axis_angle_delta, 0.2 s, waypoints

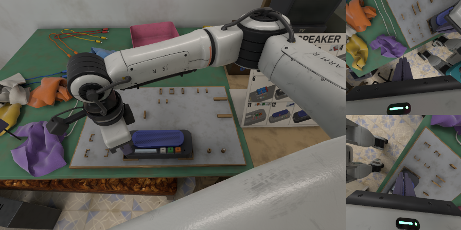R 373 26 75, 0 0 -100, 99 12 0, 5. L 435 245 228, 0 0 -100, -63 -78 0, 2. Base. Head -21 54. Camera 138 -26 514, 55 -21 -81, -35 -94 0

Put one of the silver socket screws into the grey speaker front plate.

right position: 0.1 0.1 -0.2; gripper: 0.0
left gripper: 0.0
base: 0.0 0.0 0.0
head: -0.1 0.0
